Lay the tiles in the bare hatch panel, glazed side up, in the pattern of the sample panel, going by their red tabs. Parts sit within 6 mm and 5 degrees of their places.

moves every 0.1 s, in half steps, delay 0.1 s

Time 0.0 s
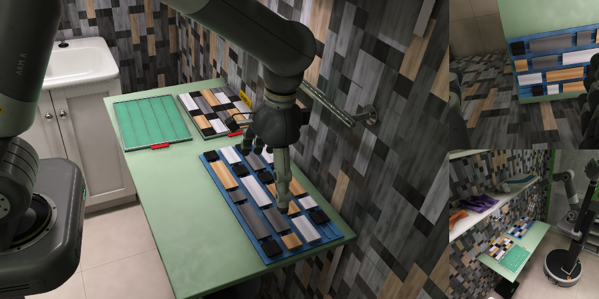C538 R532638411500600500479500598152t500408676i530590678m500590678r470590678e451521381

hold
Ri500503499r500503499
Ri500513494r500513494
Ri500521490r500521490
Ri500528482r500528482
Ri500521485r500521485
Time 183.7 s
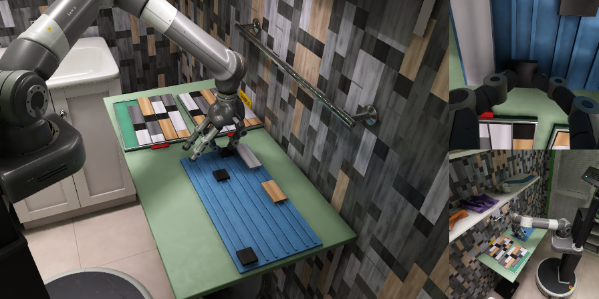C538 R510692504500600500408500460017t500479676i530618662m500519678r470618663e425575520

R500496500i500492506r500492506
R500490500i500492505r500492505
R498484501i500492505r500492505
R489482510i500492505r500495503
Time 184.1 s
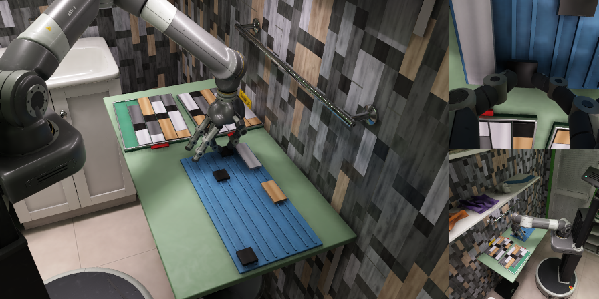C538 R510691504500600500408500460017t500479676i530608669m500520678r470608670e425575520

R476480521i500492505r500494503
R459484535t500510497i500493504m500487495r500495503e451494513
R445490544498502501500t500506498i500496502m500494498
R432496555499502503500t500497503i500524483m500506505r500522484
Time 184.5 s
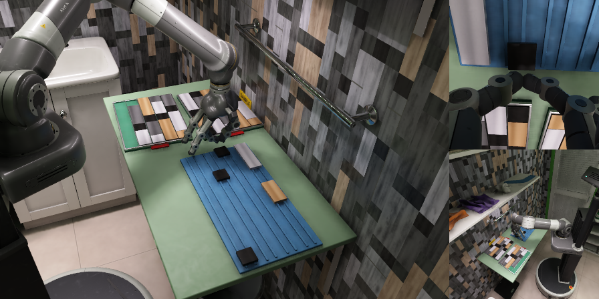C538 R503687509500600500408500461000t500488673i530600675m500507673r470602673e418572521

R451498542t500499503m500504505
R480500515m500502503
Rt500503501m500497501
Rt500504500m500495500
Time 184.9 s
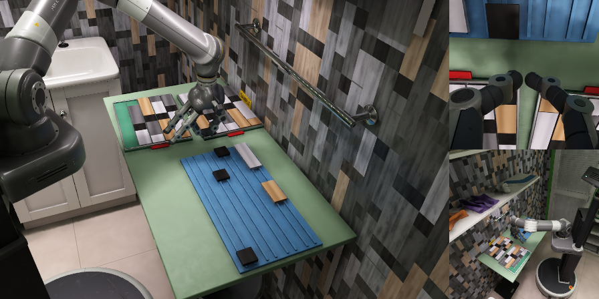C538 R495687516500600500408500461001t500486676i530623658m500511678r470623658e408572523

Rt500502499m500497499
Rt500504498i500499500m500494497r500499501
R507500491t500500499i500499500m500499498
R517500481t500492500i500500499m500508500r500500501
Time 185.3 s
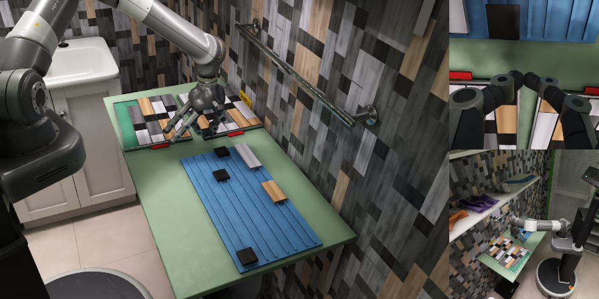C538 R495687516499600500408499461000t500488675i530623658m500508678r470624658e408572523

R526500472t500487500i500502498m500514500r500501499
R534500465500498500500i500502499m500514501
R538500462
R536500464r500504497
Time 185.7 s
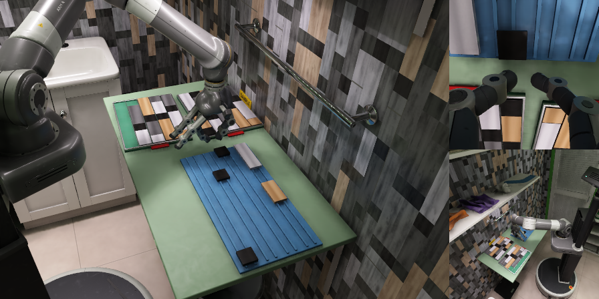C538 R501687509499600500408499461020t500478676i530625656m500521678r470622660e414572522

R527500474499498498500
R518500483r500504497
R507500491r500501499
hold
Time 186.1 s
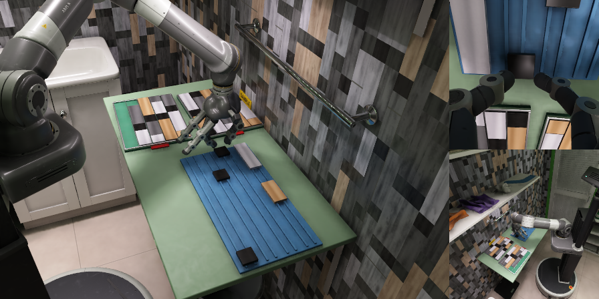C538 R507687504500600500408500460024t500475675i530625657m500523678r470626656e421572520

hold
Rr500502498
R500502500
R500514500
R500526500
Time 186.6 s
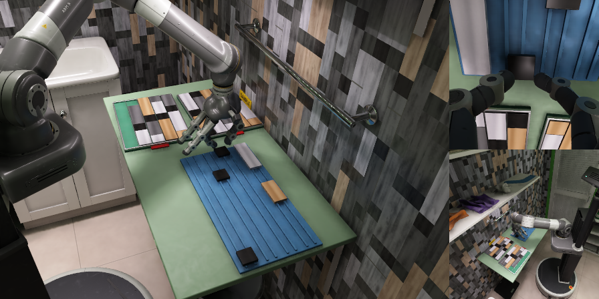C538 R507687504500600499408500460024t500475675i530625657m500523678r470623659e421572520

R500524500
R500516500502502499500t500503500m500496500r500502498
R500510500t500504500m500495500
Rm500495500
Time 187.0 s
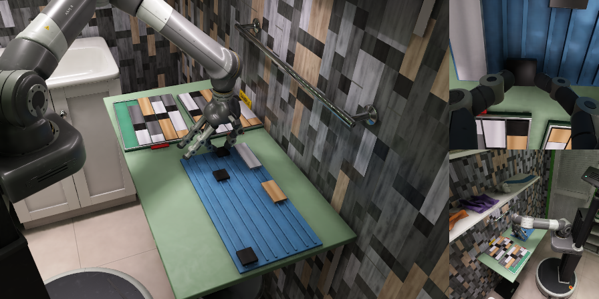C538 R507692504500600500408500460024t500476675i530625657m500523678r470623659e422575521

R500502500t500504501m500495500
Rt500499501m500494500
Rt500499500
Rm500493499
Rt500506498i500499501m500492497r500501499
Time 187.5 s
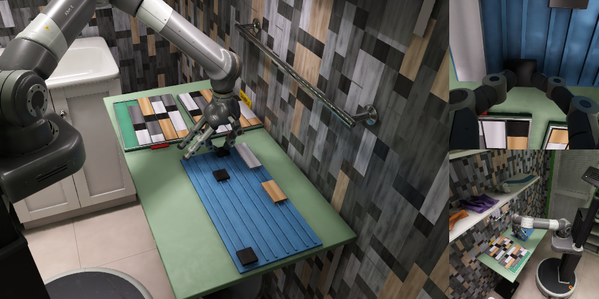C538 R507692504500600500408500460017t500478676i530625657m500518679r470622659e422575521

Rt500512496i500495504m500485493r500498502
Rt500516495i500491507m500478490r500494505
R500502500i500492507m500478490r500492507
R500500500i500492506r500491507
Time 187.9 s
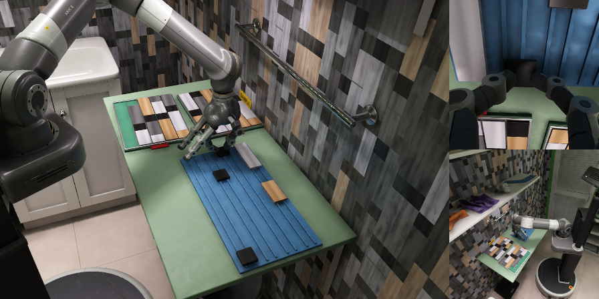C538 R507692504500600500408500460017t500478676i530620661m500518679r470620662e422575521

R500492500i500492506r500493505
R498484501i500492506r500495504
R490480508i500492505
R477482520i500493504r500497502
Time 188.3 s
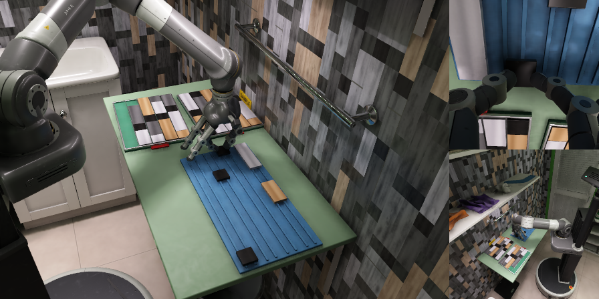C538 R507691504500600500408500461017t500478676i530611668m500518679r470610669e422574521

R461486535498500501500i500497502
R448490545i500495502
R434494554499502503500
R426498561
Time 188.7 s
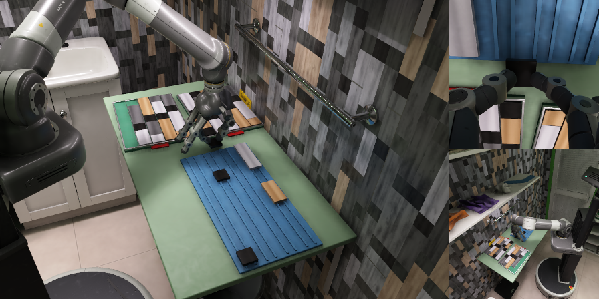C538 R499687511500600500408500461017t500478676i530605672m500518679r470605672e412571522

R425500564499500503500i500495502
R425500564499502504500i500494503
R425500564
R425500564e431508503
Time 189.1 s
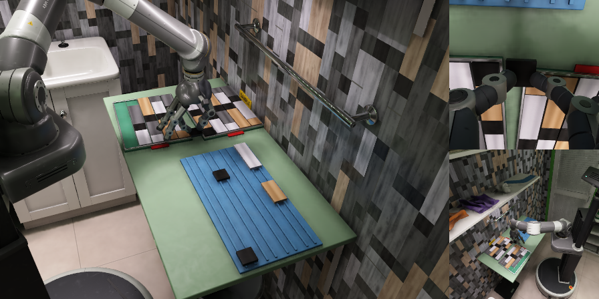C538 R482687525498600499407498462017t500478676i530598675m500518679r470605672e397571524

R425500564499502503500e432510500
R425500564e440510497
R427500563499500504500e444510496
R425500564e449508494
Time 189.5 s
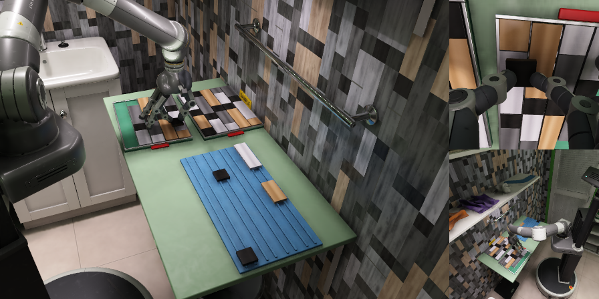C538 R465687540497600498407497463017t500478676i530595676m500518679r470605672e381573524

R425500564501502502500
R424500562499502503500
R425500564499502504500
R425500564
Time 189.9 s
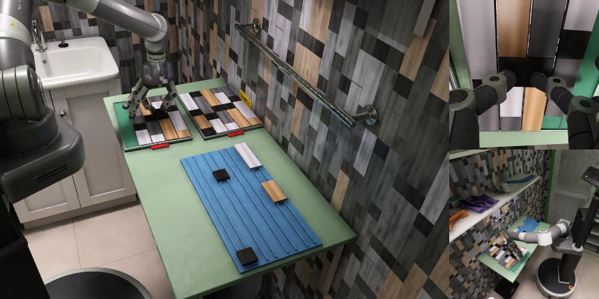C538 R448687554495600498407495464017t500478676i530595676m500518679r470605672e369575522

R425502564501502502500
R426502561501502502500
R435504556
R446506546499500503500
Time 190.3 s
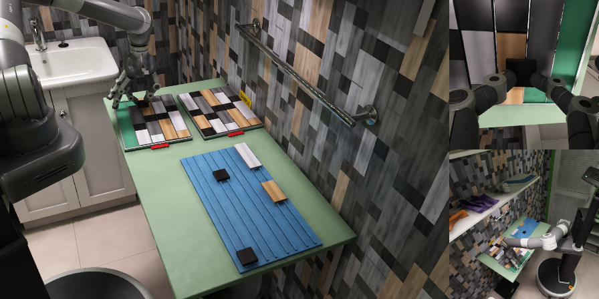C538 R431687568493600497406493466017t500478676i530595676m500518679r470605672e360578521

R460506533e484522501
R477504520501500502500e485522501
R489502510e492514501
hold
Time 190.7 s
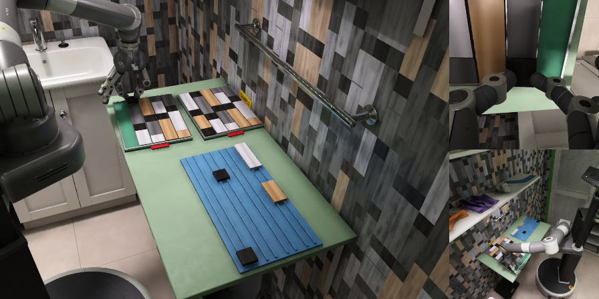C538 R422689576492600496406492466017t500478676i530595676m500518679r470605672e356583521

R500500500503500501500
hold
hold
R499508498
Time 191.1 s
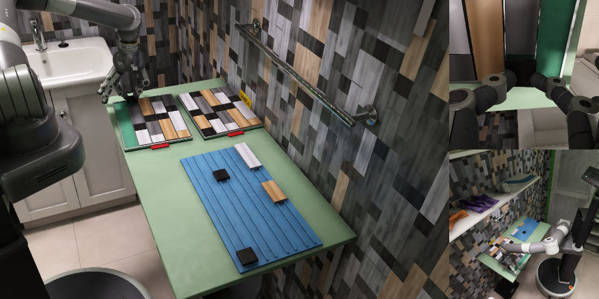C538 R421689576492600498406491466017t500478676i530595676m500518679r470605672e356583521

R499516498498500501500
R499514498
R499506498
R501504496
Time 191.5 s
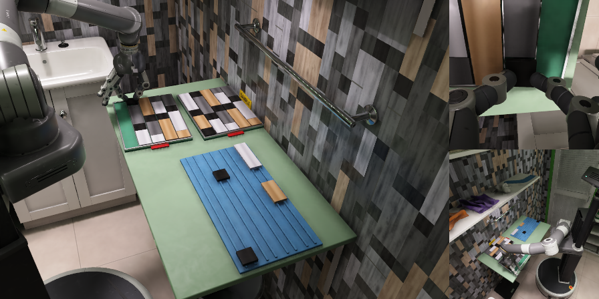C538 R421691576491600497406491466017t500478676i530595676m500518679r470605672e356585521

R501508497
R503508501
R503504503501500497500
R500502500503500490500
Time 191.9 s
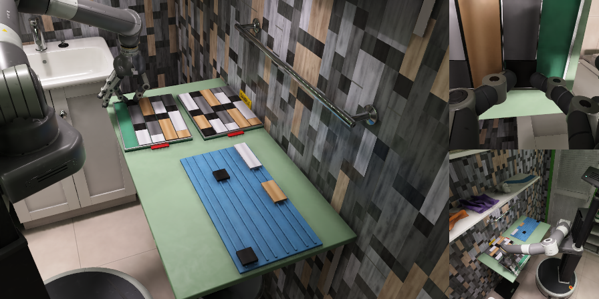C538 R421693576491600497406491466016t500478676i530595676m500518679r470605672e356585521

R497504497506500485500t500515494m500478490r500504498
R495504498504500488500t500511496i500508496m500484493r500505496
Rt500503498i500518490m500496497r500507495
Rt500497499i500523486m500504499r500513490
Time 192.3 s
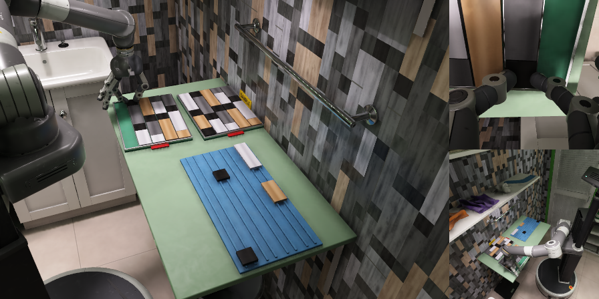C538 R421693576499600500406499466017t500478676i530596676m500518679r470607671e350587519

Ri500520486m500505500r500513490
Rt500496500i500515488m500506500r500512491
Rt500496500m500503500r500508493
Ri500505496m500501500
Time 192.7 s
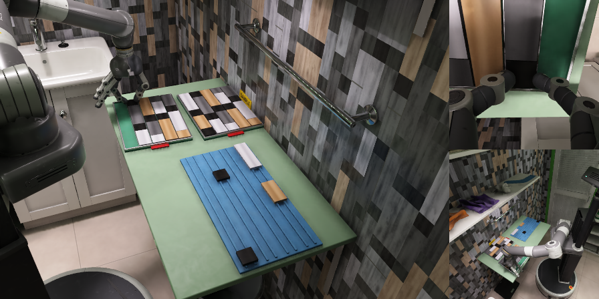C538 R421694576500600500406500466023t500476675i530620661m500522678r470621660e350587519

R502492499e493506498
R503484497t500497501r500504497e488508496
R511478488t500499501r500503497e490504495
R521474476t500501500r500503497e497494497
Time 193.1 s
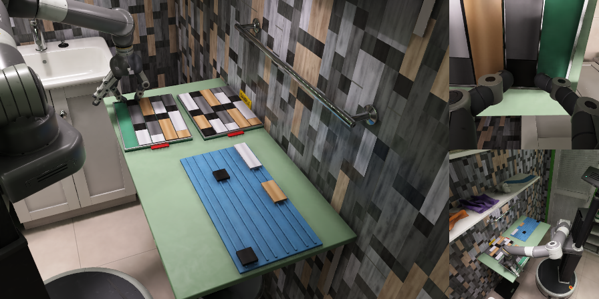C538 R421692576500600500406500466026t500474675i530625657m500523678r470622660e348588518

R536478458e506480498
R548486443
R559494431t500501500
R566498422499498498500
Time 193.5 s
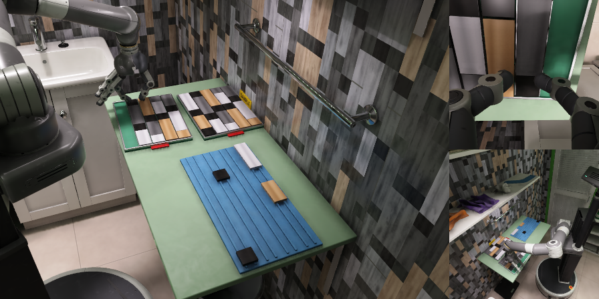C538 R429687567500600500406500466026t500474676i530625657m500523678r470625657e350585518

R569498419
R571498418500498500500
R569500419
R569502417
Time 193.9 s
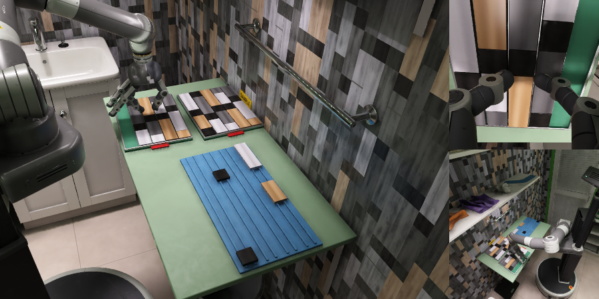C538 R444687549500600501406500465025t500475676i530625657m500523678r470625657e358579520

R569500419
R569498419497498499500
R569500419e570478507
R569500419500498500500
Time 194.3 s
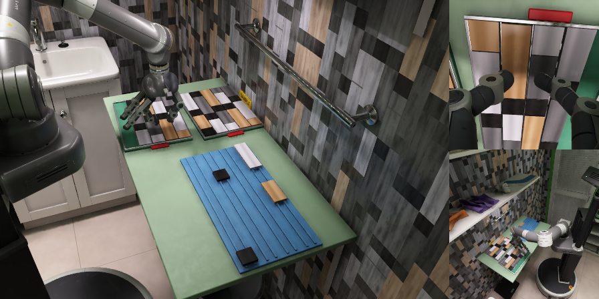C538 R459687531500600500407500464025t500475676i530625657m500523678r470625657e371575523

R569498419
R569498419
R569500419
R569500419499498498500
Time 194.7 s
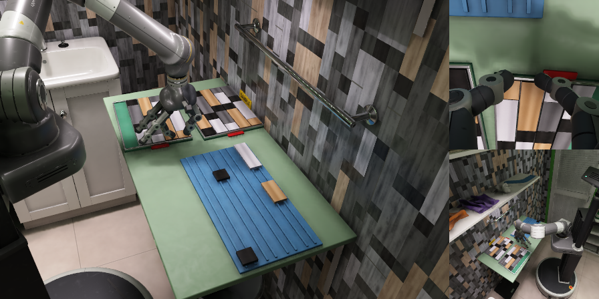C538 R475687513499600500407500463025t500475676i530625657m500523678r470625657e389570524

R569500419
R567500420
R569500419498498501500
R568500422
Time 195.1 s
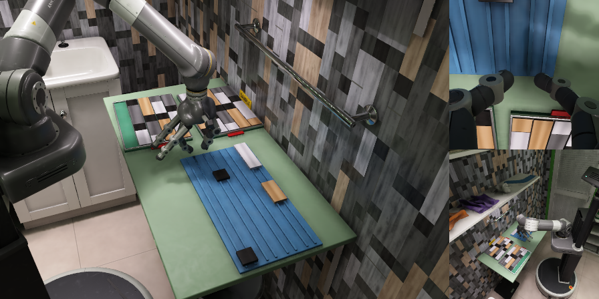C538 R490687495500600500408500462025t500475676i530625657m500523678r470625657e409569522

R560500429
R549498441499500498500
R536498458
R522500473
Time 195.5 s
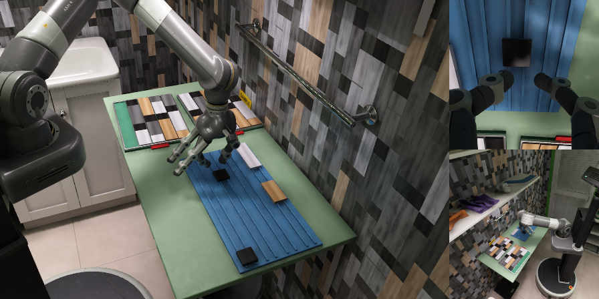C538 R504687479499600500408499460025t500475676i530625657m500523678r470625657e427569517

R511500488
hold
hold
hold
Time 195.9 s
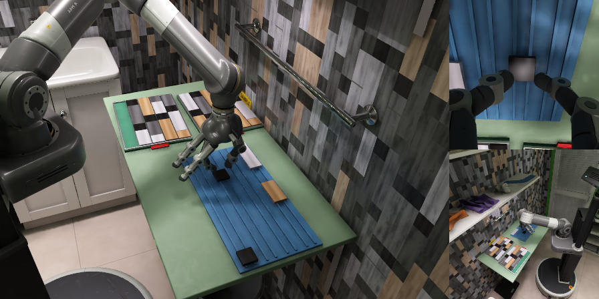C538 R507687475500600500408500460025t500475676i530625657m500523678r470625657e431570516

R501514502e502514506
R499526503502500499500e506518506
R499526503e508514504
R498518501t500504500m500496500e505510502
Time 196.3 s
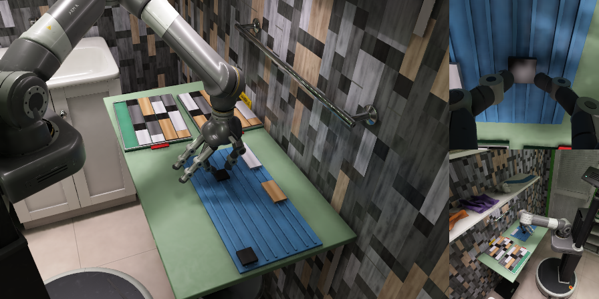C538 R507690476500600500408500461025t500475676i530625657m500523678r470625657e431572516

R500510500e501508504
Rt500504500m500495500
Rt500504500m500495500
R500502500t500504500m500495500
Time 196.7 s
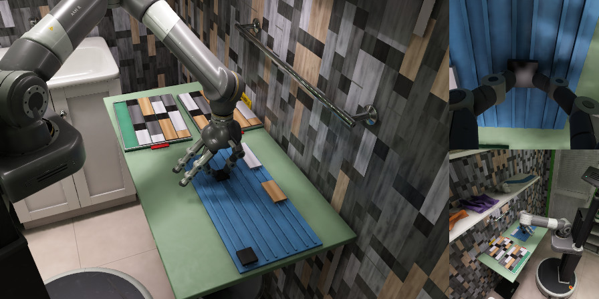C538 R507692476500600500408500460019t500478676i530625657m500520678r470625657e432574517

Rt500501500m500499500
R500504500t500504498i500498502m500492497r500498502
Rt500509496i500493506m500485494r500493506
Rt500513495m500479491
Rt500515494i500493506m500476490r500492506
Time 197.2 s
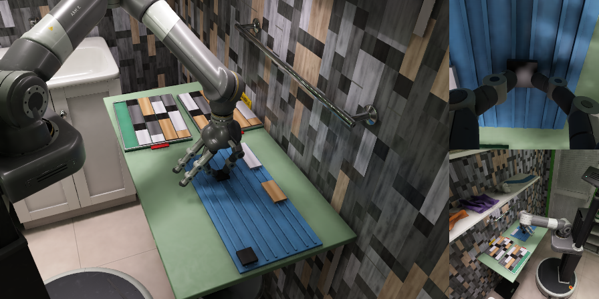C538 R507692476500600500408500460017t500479676i530623658m500519678r470623658e432574517

Rt500516493i500492506m500474488r500492506
Rt500517493i500492506r500492506
Ri500492506r500492505
Ri500492505r500492505
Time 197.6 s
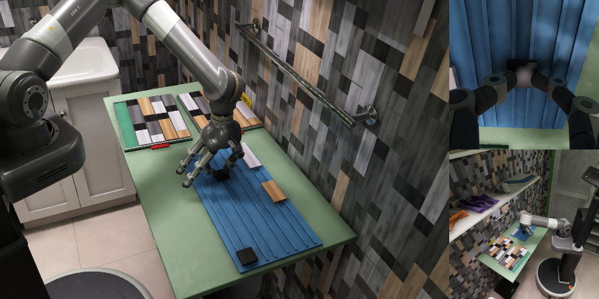C538 R507692476500600500408500460017t500479676i530614666m500519678r470613666e432574517

Ri500493505r500492505
Ri500496502r500492505
Ri500497502r500493504
Rt500512495i500504497m500480492r500502499
